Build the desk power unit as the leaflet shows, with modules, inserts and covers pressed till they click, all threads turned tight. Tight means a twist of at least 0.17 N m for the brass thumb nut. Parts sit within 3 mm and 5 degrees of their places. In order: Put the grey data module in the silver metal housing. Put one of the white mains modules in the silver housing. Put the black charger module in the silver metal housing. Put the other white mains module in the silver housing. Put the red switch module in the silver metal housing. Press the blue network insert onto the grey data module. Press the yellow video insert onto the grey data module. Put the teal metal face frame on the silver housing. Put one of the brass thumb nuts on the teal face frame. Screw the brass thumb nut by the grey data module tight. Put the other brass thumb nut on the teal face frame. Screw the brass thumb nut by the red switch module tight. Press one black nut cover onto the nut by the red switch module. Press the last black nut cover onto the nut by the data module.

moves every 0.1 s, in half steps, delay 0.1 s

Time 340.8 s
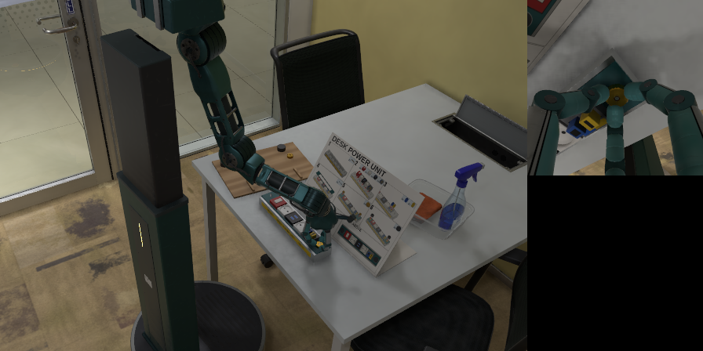C539 R551818564500600500438500422016t500484651i517510652m488507651e484740579

hold
hold
R503500499500500500500
hold
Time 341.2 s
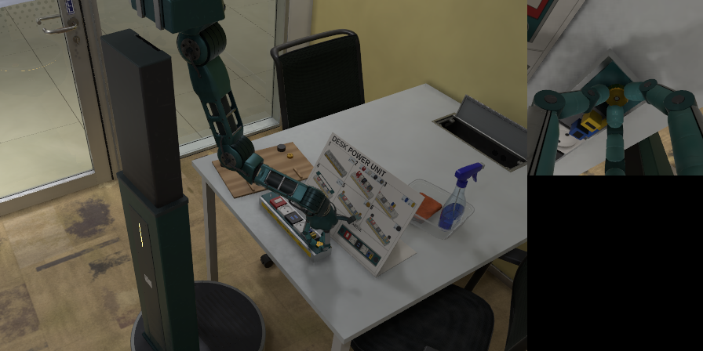C539 R551818564500600500435500424016t500484651i517510652m488507651e484740580

hold
Rm542477456
R500500500
Rt501535474m543477456
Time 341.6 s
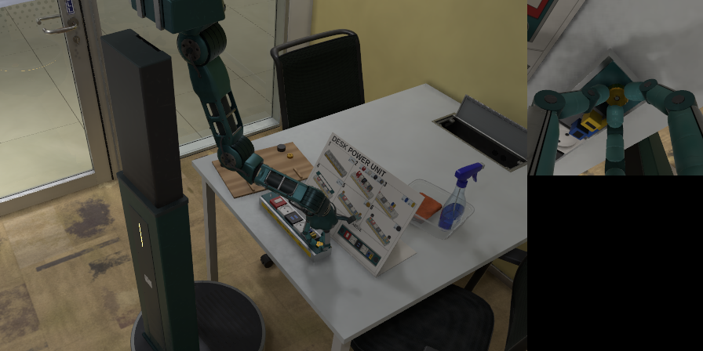C539 R550817564500600500435500424016t500484651i517510652m488507651e483741580

Rm542477456
Rm542477456
Rt501531479i460476464m538479465
Rt500514493i480488489m519490489
Rt500499500i500500501m500500501
Rt500499500i501500500m499500500
Rt500499499i501501499m499501499
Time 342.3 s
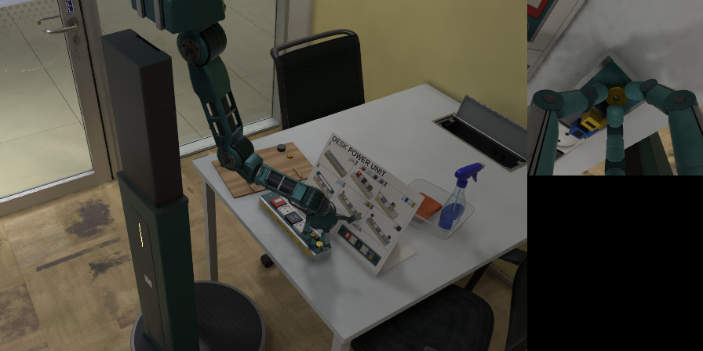C539 R550817564500600500435500424020t500482652i518511653m487508653e483741580

Rt500499499i501501499m499501499
Rt500499499
Rt500499500i501501500m499501500
hold
hold
Rt500501500m498501500
hold
R497502501i501501501
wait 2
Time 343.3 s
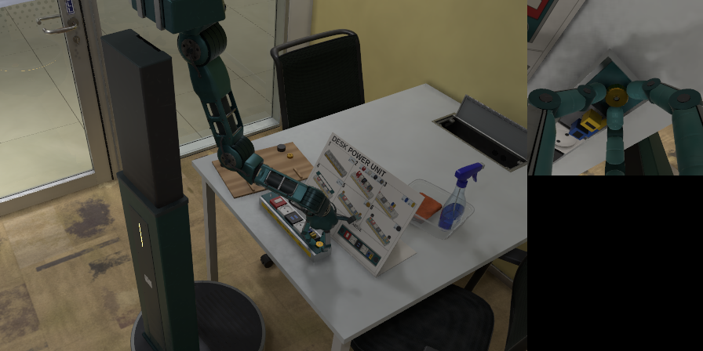C539 R551817564500600500435500424023t500480651i520512652m485508651e483741580

R500500500500478500500t500501500m498501501
R501498498500454500500
R503498497501444498500
R503498497500446500500m501500500
